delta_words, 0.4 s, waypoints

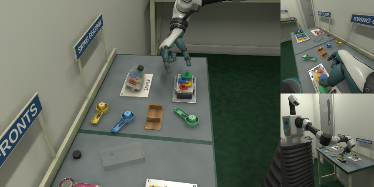R 116 483 809, 29 80 -53, -88 0 -48, 48, tips 15 4 125, 15 89 126, 6 44 74, -10 40 66, -22 39 59. Base. Camera 585, -3 60 80, 100 5 0

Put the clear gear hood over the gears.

R left 1 down 1 tipaway 0 close 1t500500500i500500500m500500500r500500499l500500500 B510474599
